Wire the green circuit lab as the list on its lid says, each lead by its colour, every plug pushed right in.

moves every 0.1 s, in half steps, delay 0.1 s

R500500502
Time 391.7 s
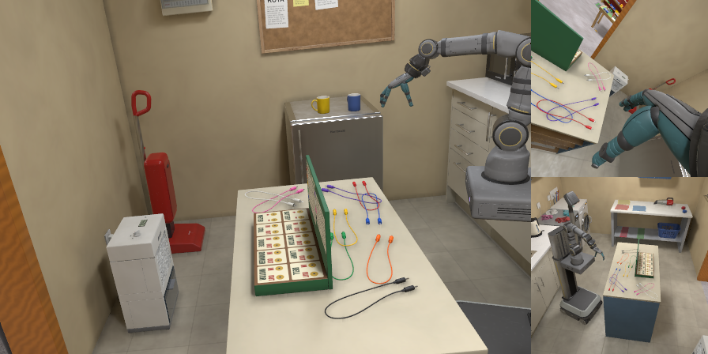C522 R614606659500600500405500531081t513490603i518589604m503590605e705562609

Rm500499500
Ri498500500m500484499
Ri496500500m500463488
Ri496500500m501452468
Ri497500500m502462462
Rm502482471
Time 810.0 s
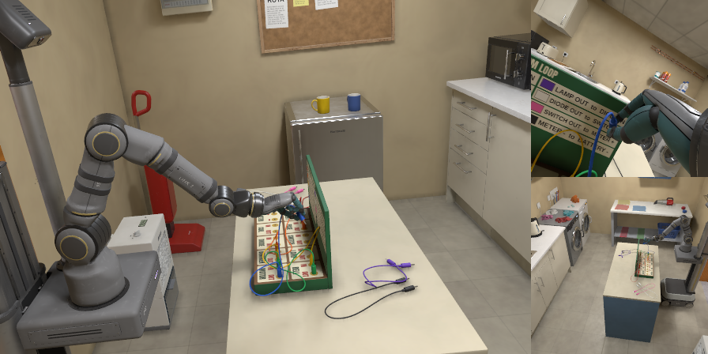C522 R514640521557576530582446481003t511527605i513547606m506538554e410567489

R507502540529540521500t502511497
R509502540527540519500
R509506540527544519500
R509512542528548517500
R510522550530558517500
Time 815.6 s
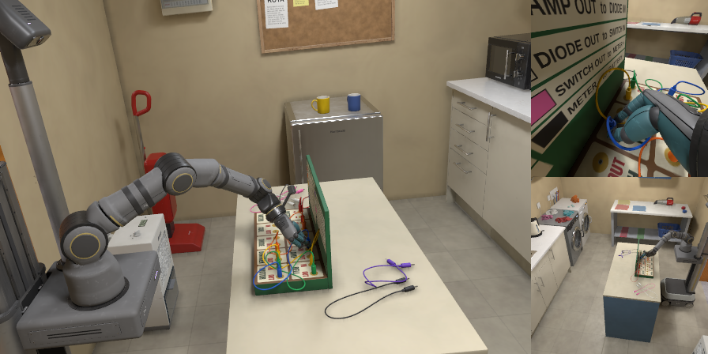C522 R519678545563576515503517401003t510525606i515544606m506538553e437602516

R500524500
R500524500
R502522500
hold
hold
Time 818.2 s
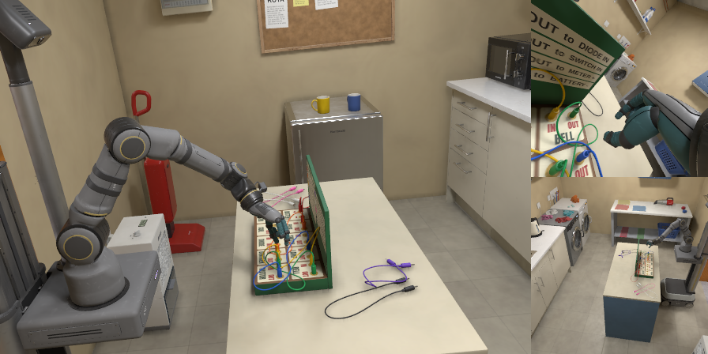C522 R499654510518597485567476429016t513519605i513560605m505536562e418572496

R461502406444440543500
R460506404444440545500
R458512400444440545500
R455524397442442543500
R453540395444444541500
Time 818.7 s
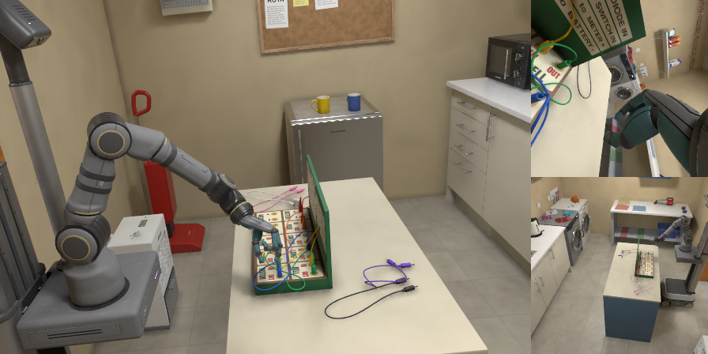C522 R491655493504590457592479466016t513519605i513560605m505536562e410567491

R453554397449448538500
R460554412460458530500
R471546434474472522500
R482530460485484514500
hold
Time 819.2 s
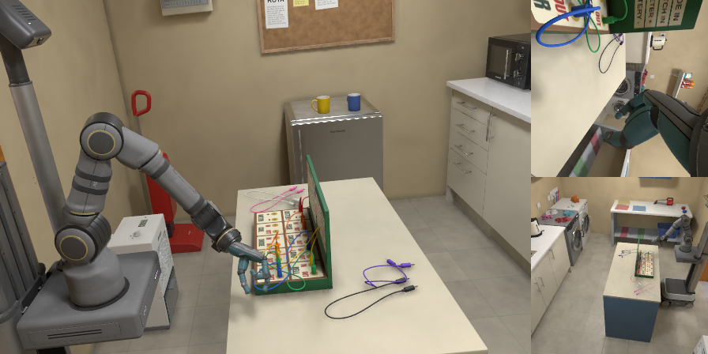C522 R483663474503573431600497502016t513519605i513560605m505536562e409566488

hold
hold
hold
B500499500
B502493499
B505480499
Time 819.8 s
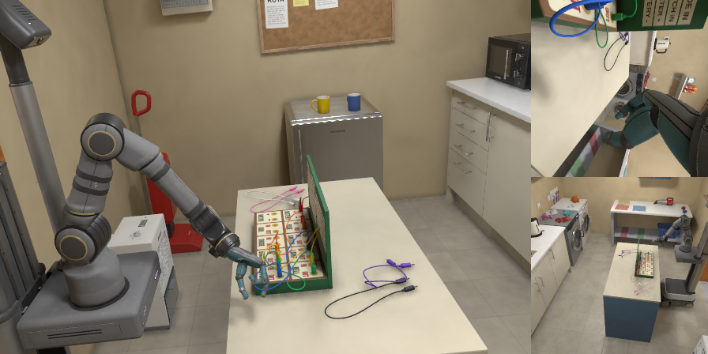C522 R482665471503571429600501505016t513519605i513560605m505536562e409566488

B508465498
B510453497
B512444496
B514439495
B514437495
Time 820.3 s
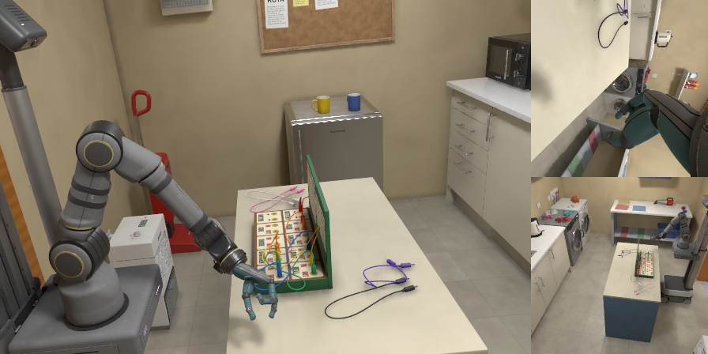C522 R487664449503571429600500504016t513519605i513560605m505536562e414566469

B513440496
B512447496
B510457497
B507470498
B503484499
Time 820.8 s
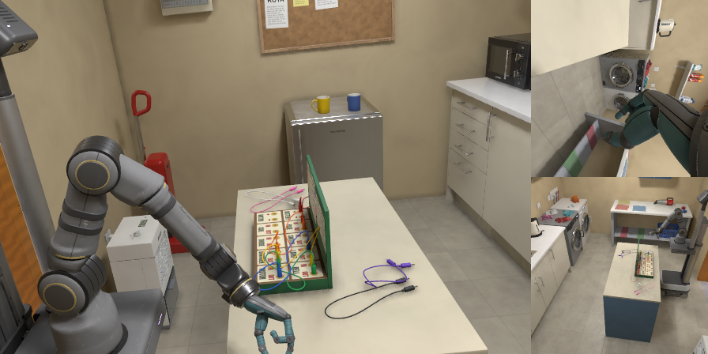C522 R495665420502571430600501503016t513519605i513560605m505536562e422566441

B501494502
B500497507
B500493514
B500488521
B500483529
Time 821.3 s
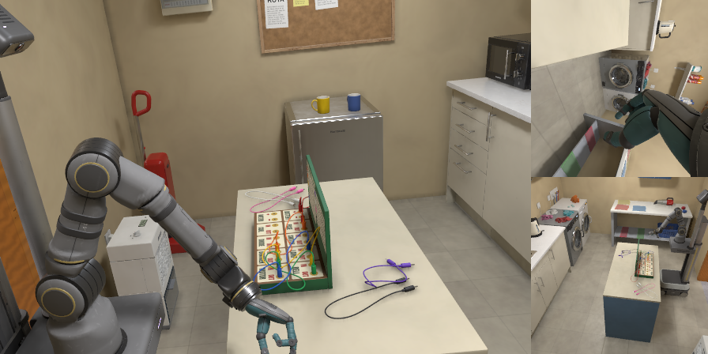C522 R495664420503571429600500505016t513519605i513560605m505536562e423566436

B500480536
B501476542
B501473548
B502470555
B502467560
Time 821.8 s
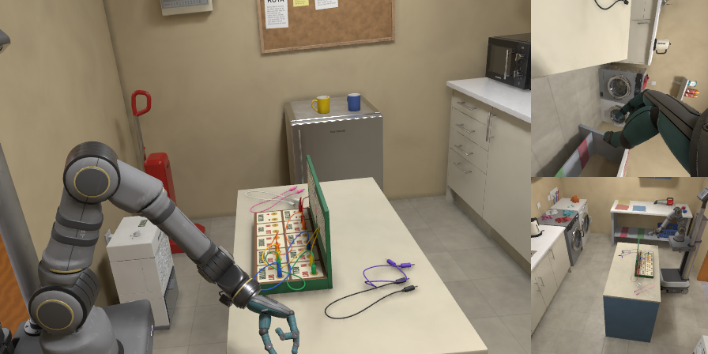C522 R498665424513571431598501519016t513519605i513560605m505536562e423566431

B502463565
B502460570
B503458575
B504457579
B504455582
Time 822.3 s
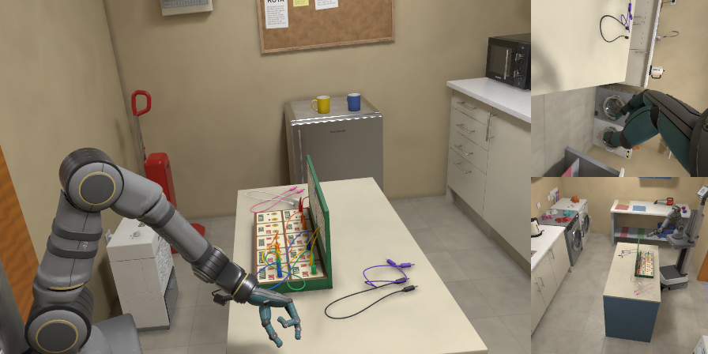C522 R500664433528571435592500540016t513519605i513560605m505536562e426566422

B503453584
B503451586
B504450588
B504450590
R502500500 B504450591
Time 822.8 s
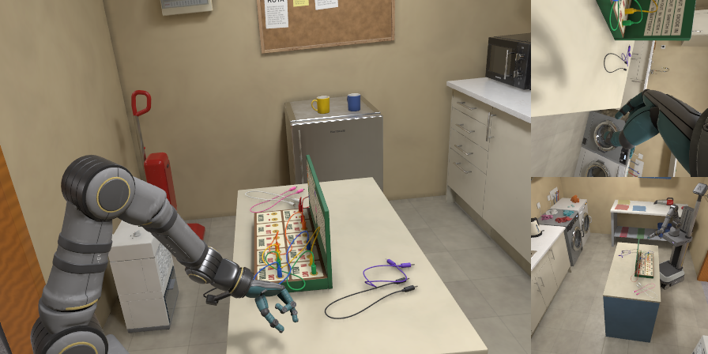C522 R500664445548571448573500568016t513519605i513560605m505536562e433566412

B504450590
B504450589
B504451588
B504452587
B504453585
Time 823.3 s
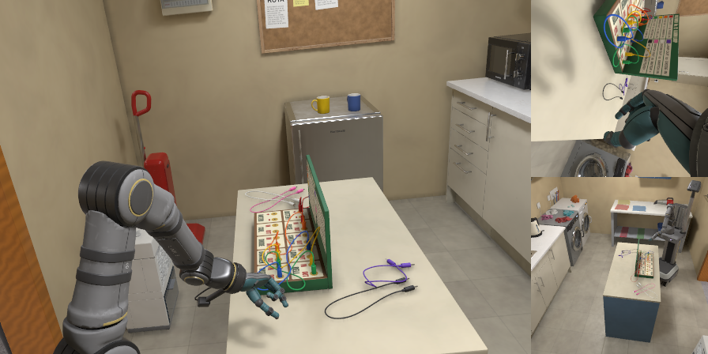C522 R496664457562571466548500588016t513519605i513560605m505536562e443566405

B504454582
B503456578
B503459573
B502462569
B502464565
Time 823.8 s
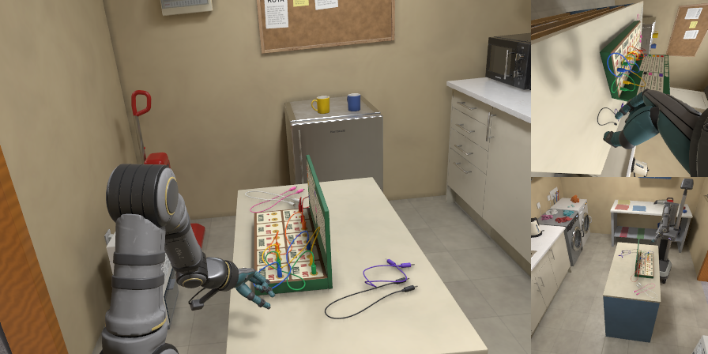C522 R489664466569571484522500598016t513519605i513560605m505536562e453566401

B502467560
B502470554
B501473547
B501477541
B501481535
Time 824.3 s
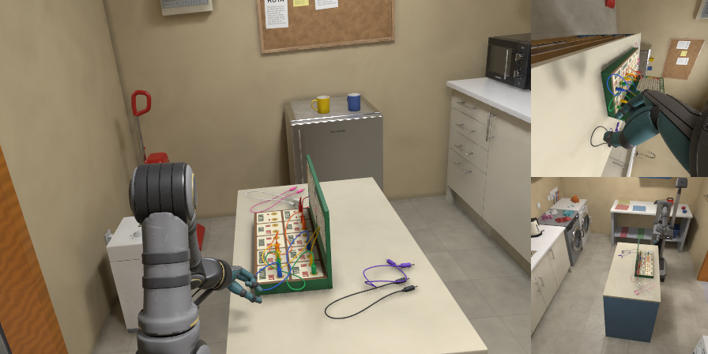C522 R484664471571571498503500600016t513519605i513560605m505536562e461566400

B500484528
B500488521
B500492513
B500496506
B501493501
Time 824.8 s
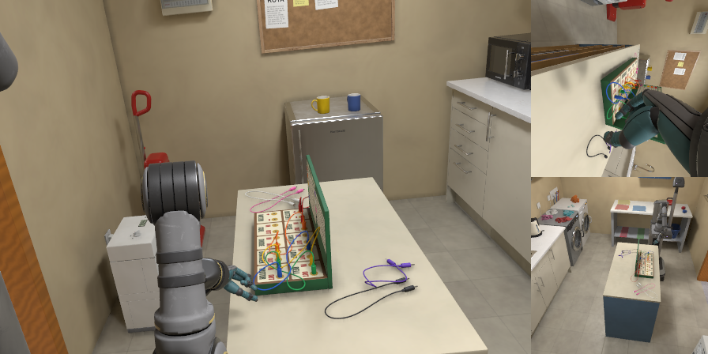C522 R481664473570571503495500600016t513519605i513560605m505536562e465566400

B504481500
B507464499
B510450499
B511444499
B511446499
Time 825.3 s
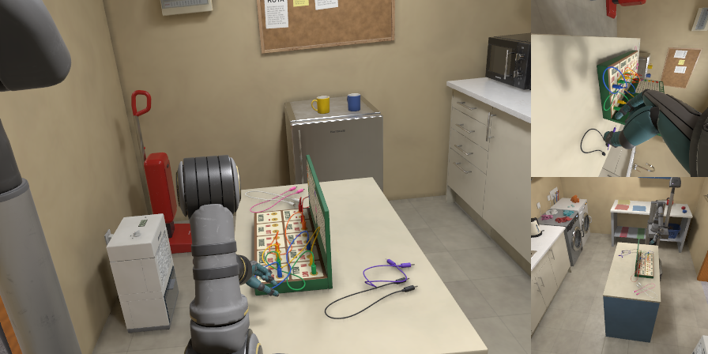C522 R497664477571571503495500600016t513519605i513560605m505536562e477566403

B509454499
B507466499
B504483500
hold
hold
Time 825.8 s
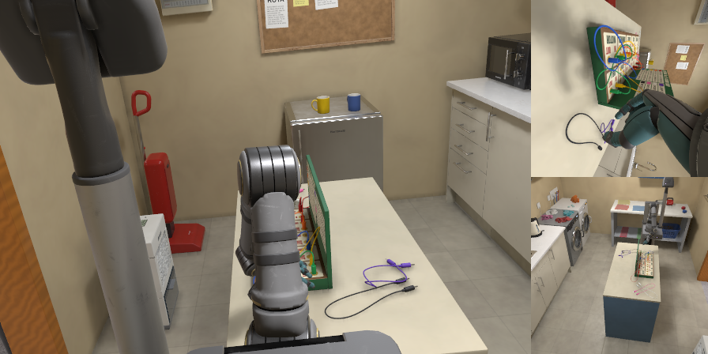C522 R515665481570571503495501600016t513519605i513560605m505536562e498566408

hold
hold
hold
hold
R516494503502504502500
R537486506505508505500
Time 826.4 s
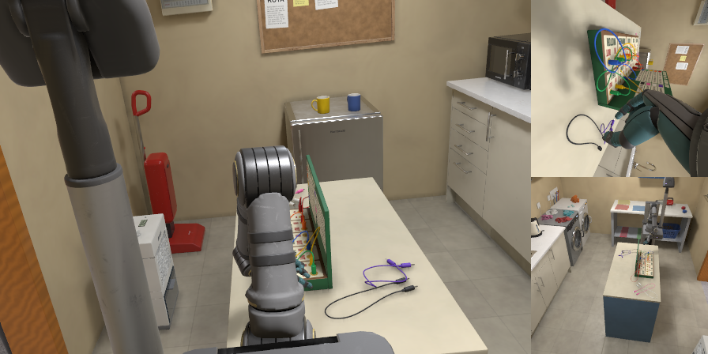C522 R514664481571571503495500600016t513519605i513560605m505536562e497566408

R577474513510516510500
R613468517516522513500
R638474522522522516500
R646488525526518515500
R630502533527506511500
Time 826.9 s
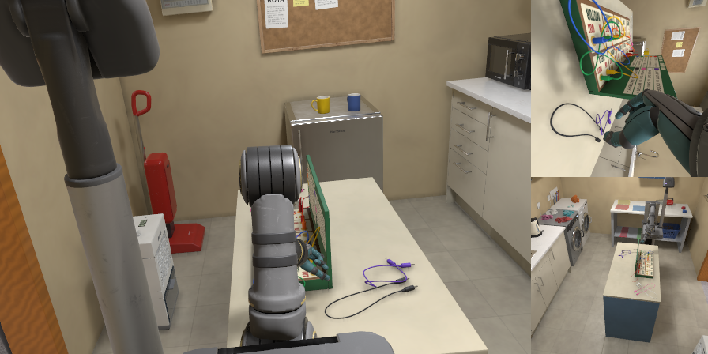C522 R528660483566575502505493600016t513519605i513560605m505536562e500565406

R609516541523494506500
R585522549520480499500
R572526555517472495500
R565528558514464490500
R564530562512460488500
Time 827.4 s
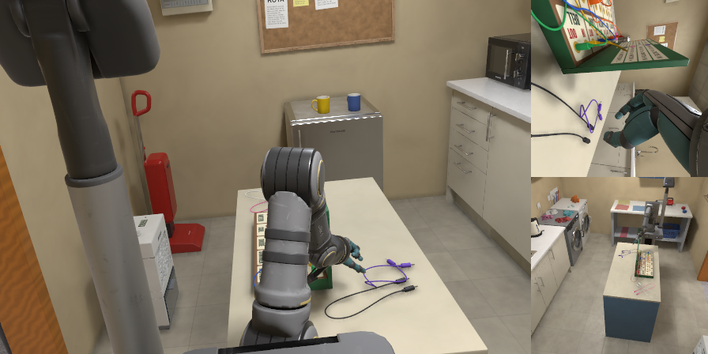C522 R549663492563576515502478598016t513519605i513560605m505536562e509569412

R575534574507458483500
R584540588499460482500e588572545
R598544602487476482500
R605546609476494486500
R603544607471514489500
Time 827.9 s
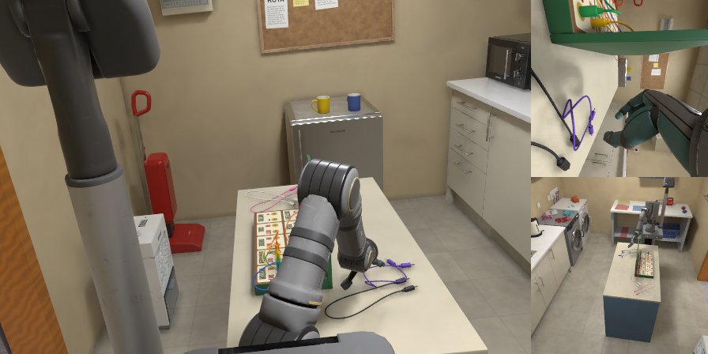C522 R564669507564569533476477594016t513519605i513560605m505536562e524580421

R593540599470526495500
R576532588474530498500
R557524579480528499500
R536512563486520498500
R516504547
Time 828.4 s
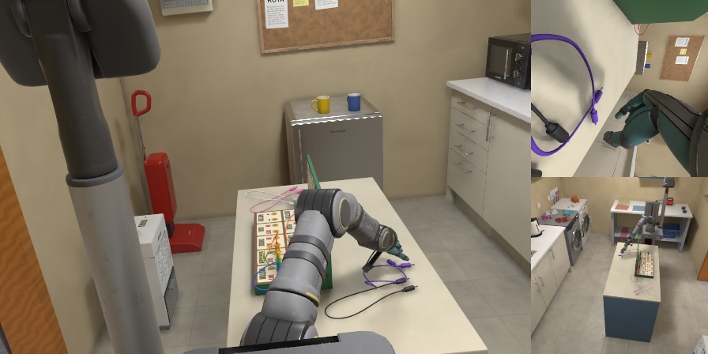C522 R583677522569571512488495599016t513519605i513560605m505536562e520600438

R505500531496506497500
R501500518
hold
R499500504500500500500
hold
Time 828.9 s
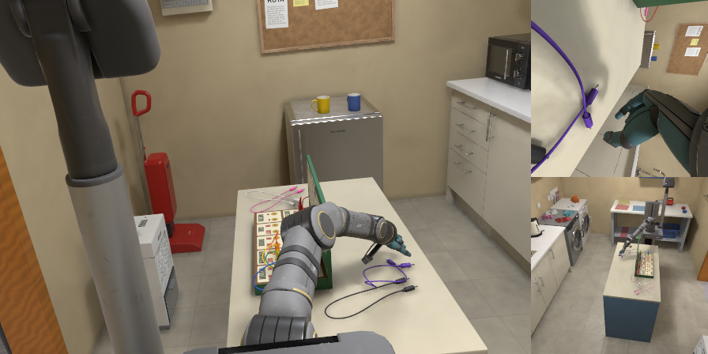C522 R586679529571571503496500600016t513519605i513560605m505536562e514612444

hold
hold
R500530490500494500500
R499558482500490500500
R499570482500490500500
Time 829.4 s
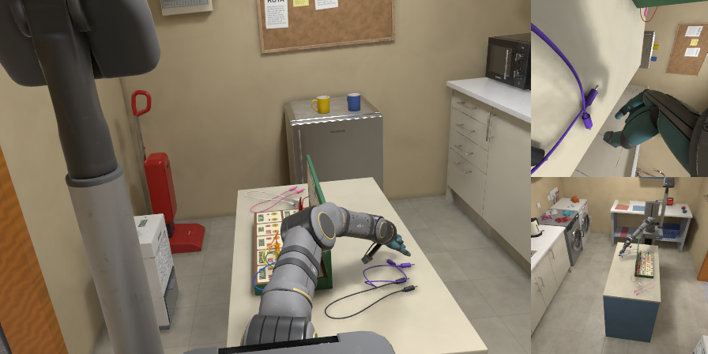C522 R586679529571571503496500600016t513519605i513560605m505536562e515612444

R498562487
R497540493
R498522498
hold
R500504500
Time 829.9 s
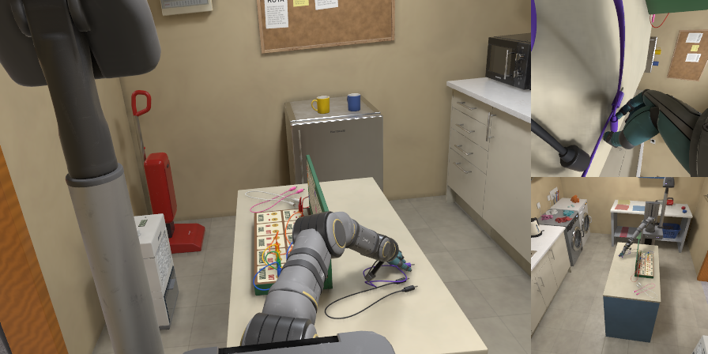C522 R586690527571571507491500600016t512519604i513560605m505536562e519614443

hold
hold
R500500500t501505500i500494500
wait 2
Rt501505500i501493500
Ri501494500
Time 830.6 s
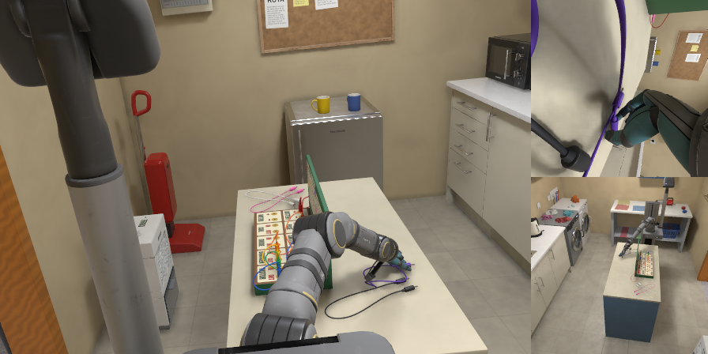C522 R586690527571571507491500600011t512523605i512556606m505536562e519614443

Rt501504500i501493500
Rt500505500i501492500
Rt500505500i501492499
Rt500503500
Rt501506498i502490497
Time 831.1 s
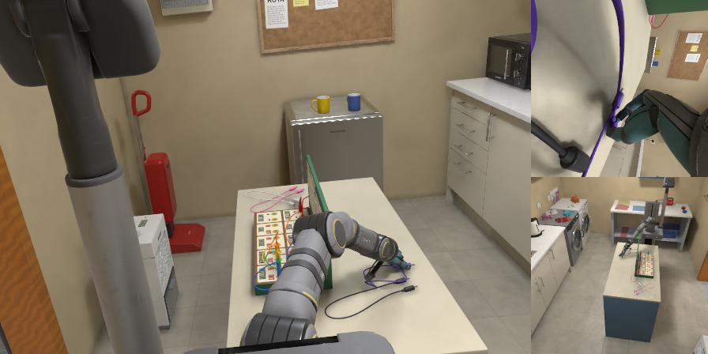C522 R586690527571571507491500600003t512527605i513550607m505536562e519614443

Rt502512495i503485494m500500498
Rt502517493i503481492m500500497
Ri503481492
Rt502517494i501481492m500500497
Ri497482492m500500497
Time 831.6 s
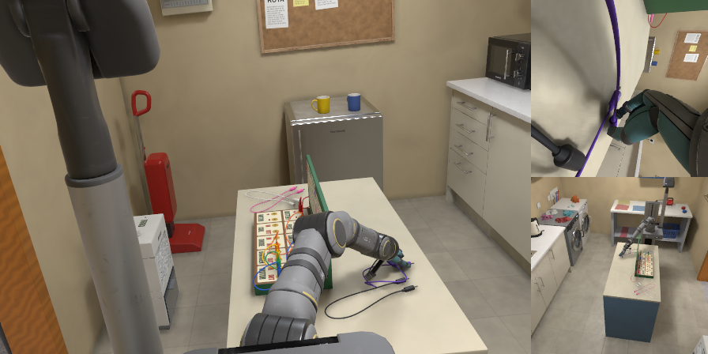C522 R586688527571570507491499600000t511529604i520547606m505536560e520613443

Rt507515495
hold
R502498500t507514495i503485494m500500497
R502484498500500500500t504516494i503484493
R502460498504502501500t503517494i503483493
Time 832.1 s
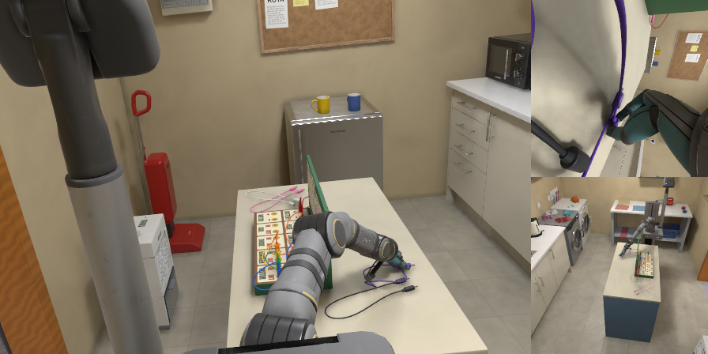C522 R586690527570571507491500600002t513528604i513547606m505536557e519614443

R500418500513508504500t502515495i502485494m500501498
R498380500525514508500t501510497i501490497
R496350499538520515500t501509498i500491497
R494334499546524518500
R494328499553528519500
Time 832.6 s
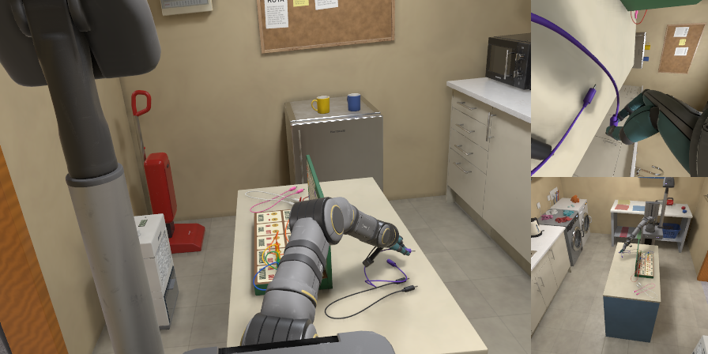C522 R586675527569572510497489599003t514528604i513548606m505537553e518603440

R492326499557530520500
R492326497563530521500e481418448
R494326497567530524500
R495328495569530524500
R495328495571528524500
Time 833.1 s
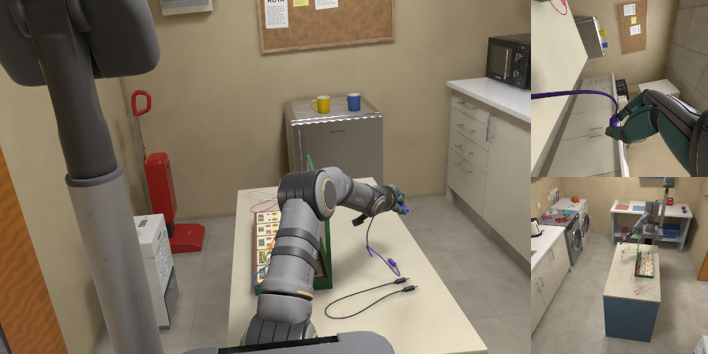C522 R584641527562574527518453586003t515527605i513548606m505537553e514585431

R492330497573528523500
R492328497575526523500
R492330499577526523500
R492330499577524523500
R492332497577522521500t499509497
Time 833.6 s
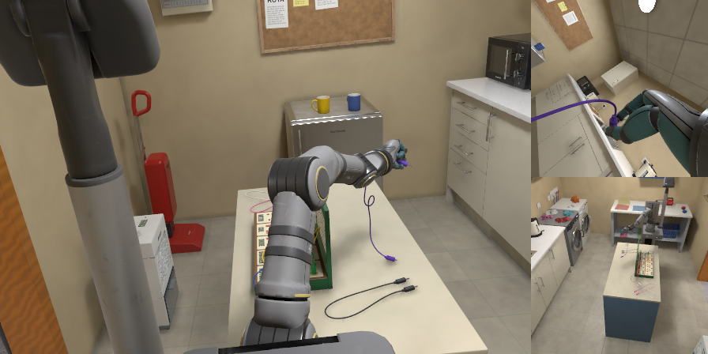C522 R583608527558564550541424550003t514527605i513548606m505537553e510576423

R493332495577520521500t500510497
R491336482576518521500t500512496i502488496
R490344464571518522500t500509497i501491497
R491372425561518525500t501511496i502489496
R491404389546520526500t501512496i502487495
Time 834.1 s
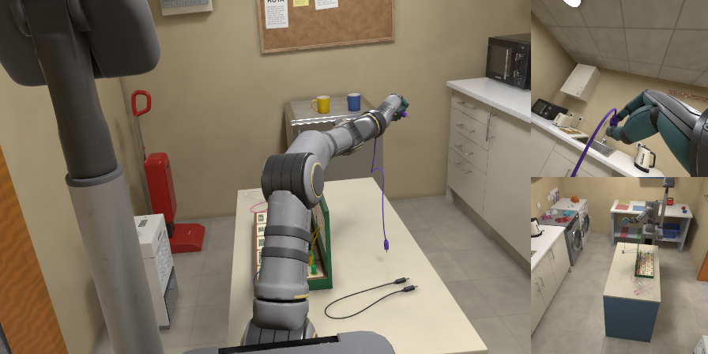C522 R581575526558542570557418502003t513527605i514548606m505537553e508574420

R493442361534520526500t501514496i502486495
R493472355522520524500t501513496i501488496
R495492377513516518500t501515495i502487495
R497500410506512513500t502516495i503485494
R499502449t502517494i503483493
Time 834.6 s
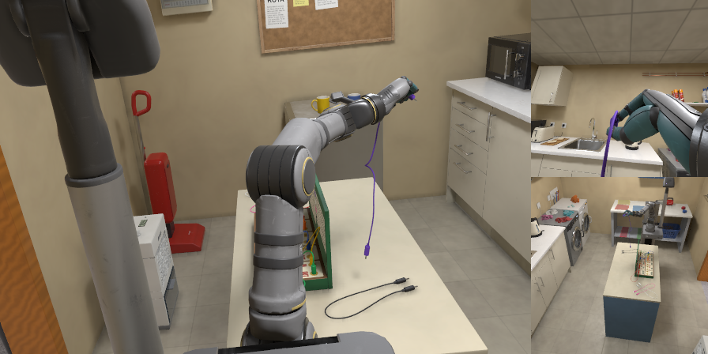C522 R579562502561534572568431475003t513528604i513548606m505537553e503564402

R500502476t502518494i503482493
R499502492500502502500t502513496i502487495m500501499
Rt502509497i501491497
hold
hold
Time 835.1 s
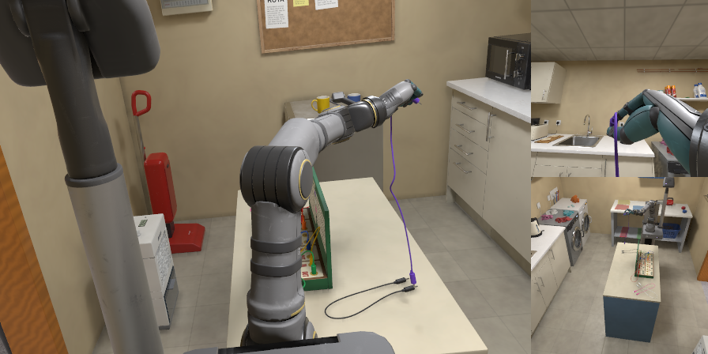C522 R579563496562535570569433472003t513528604i515548606m505538553e502563396

Rm500499501
hold
hold
hold
hold
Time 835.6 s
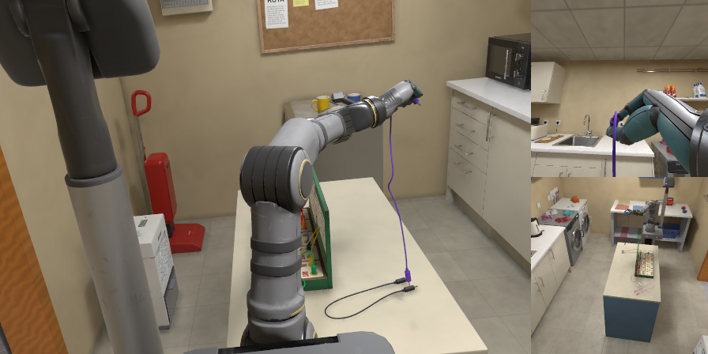C522 R579563496562535570569433472003t513527604i514548606m505537553e502563396

hold
hold
hold
B499503500
B497514500
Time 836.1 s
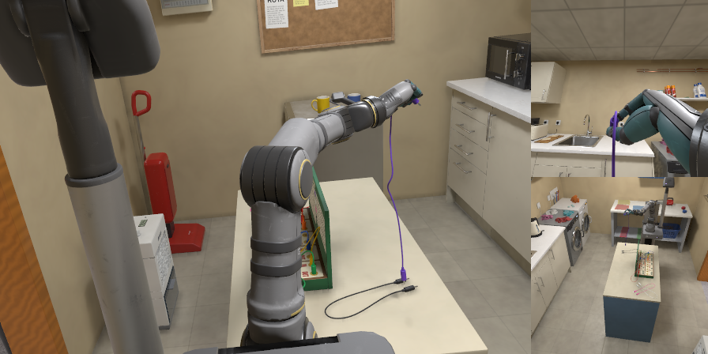C522 R579563496562535570569433472003t513527604i514548606m505537553e502563396

B493530500
B489545500
R490496498 B487552499
B488552499
B490544499
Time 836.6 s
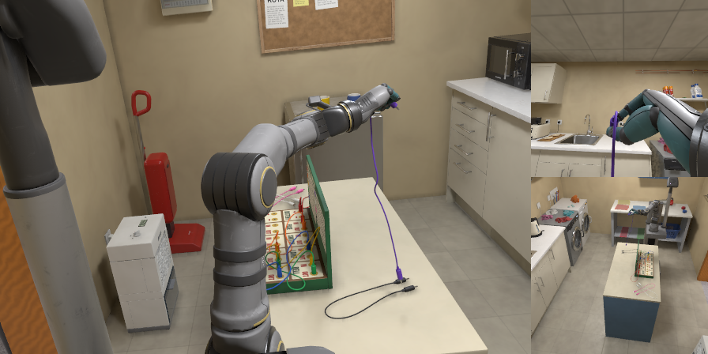C522 R563563491562535570569433472003t513527604i514548606m505537553e486563392

B493531500
B496514500
B499505497
B500504490
B501509483
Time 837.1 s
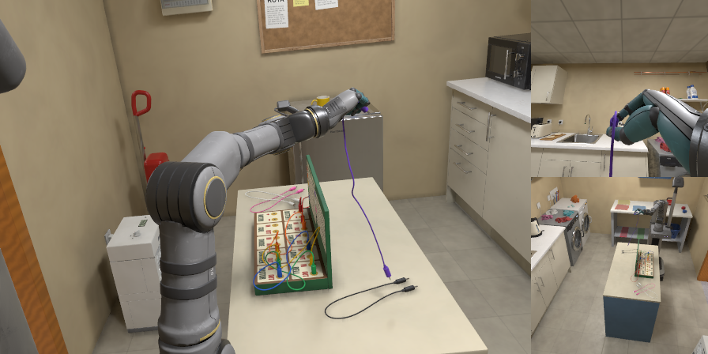C522 R550563487562535570569434472003t513527604i514548606m505537553e473563388

B501514476
B501518469
B500522462
B501525455
B501529449
